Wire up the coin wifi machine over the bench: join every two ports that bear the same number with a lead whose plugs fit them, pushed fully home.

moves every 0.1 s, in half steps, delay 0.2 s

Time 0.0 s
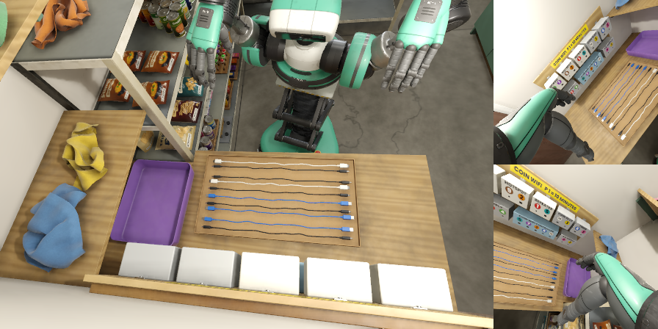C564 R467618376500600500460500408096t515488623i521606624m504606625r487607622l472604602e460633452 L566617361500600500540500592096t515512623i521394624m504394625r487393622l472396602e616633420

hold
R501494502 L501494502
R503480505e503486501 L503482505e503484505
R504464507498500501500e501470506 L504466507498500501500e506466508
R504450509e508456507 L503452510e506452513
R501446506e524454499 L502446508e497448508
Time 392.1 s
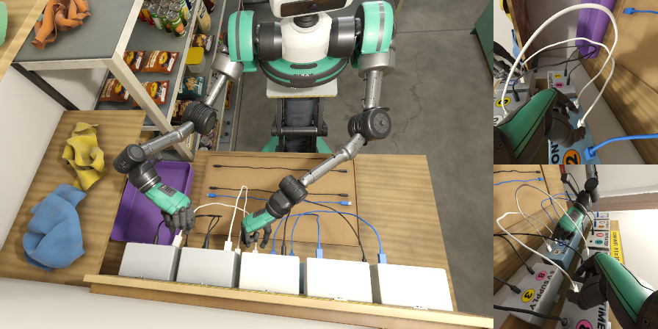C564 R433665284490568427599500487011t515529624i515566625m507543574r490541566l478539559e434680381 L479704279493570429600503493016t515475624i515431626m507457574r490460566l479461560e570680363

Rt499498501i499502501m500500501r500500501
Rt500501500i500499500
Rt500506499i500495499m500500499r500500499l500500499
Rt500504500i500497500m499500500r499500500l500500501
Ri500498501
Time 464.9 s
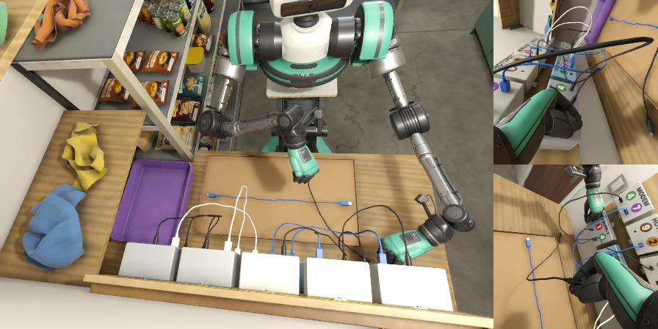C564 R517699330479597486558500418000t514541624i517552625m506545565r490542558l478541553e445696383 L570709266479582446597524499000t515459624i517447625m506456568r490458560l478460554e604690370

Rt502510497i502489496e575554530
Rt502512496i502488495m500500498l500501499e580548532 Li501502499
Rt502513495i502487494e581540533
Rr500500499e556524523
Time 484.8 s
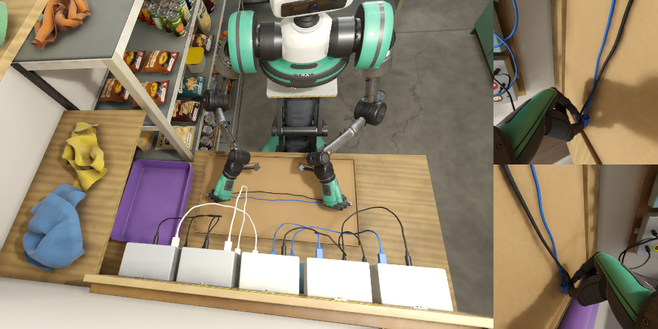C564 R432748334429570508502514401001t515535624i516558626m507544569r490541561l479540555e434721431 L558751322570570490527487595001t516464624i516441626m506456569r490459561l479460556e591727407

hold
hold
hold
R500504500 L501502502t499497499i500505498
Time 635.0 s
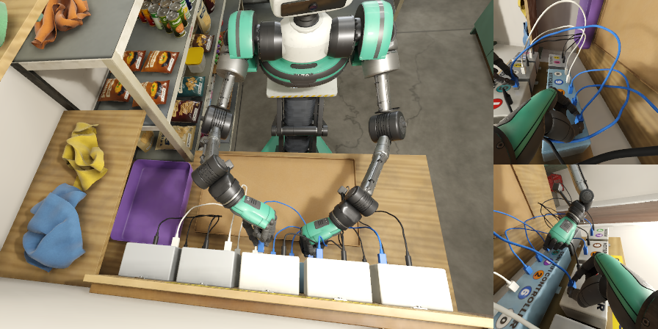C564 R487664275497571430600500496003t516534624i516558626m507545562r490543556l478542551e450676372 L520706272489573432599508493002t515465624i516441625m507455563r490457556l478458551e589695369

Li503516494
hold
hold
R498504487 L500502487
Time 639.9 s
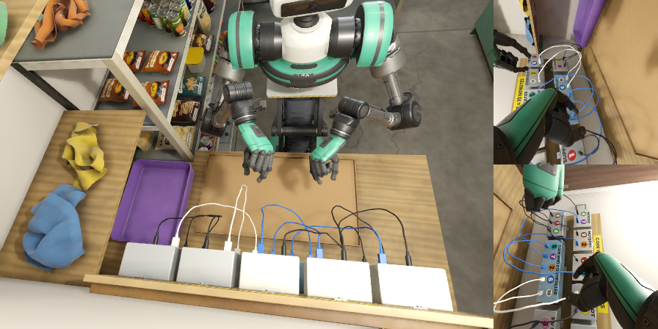C564 R482661319468565431579478443016t515525624i515569625m506543574r490540566l479539559e439703391 L535694326517571432596502526016t515475624i515431626m506456574r490460566l479461559e611709388

hold
hold
hold
hold
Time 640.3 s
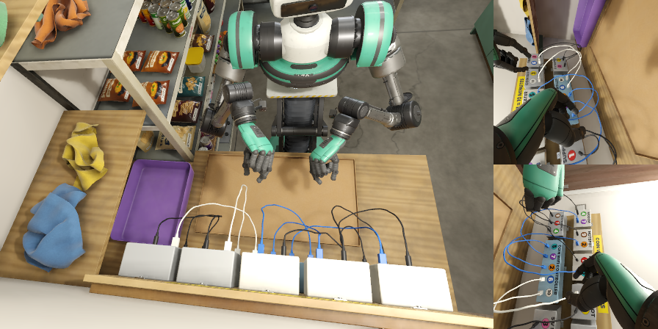C564 R482661319468565431579478443016t515525624i515569625m506543574r490540566l479539559e439703391 L535694326517571432596502526016t515475624i515431626m506456574r490460566l479461559e611709388

done
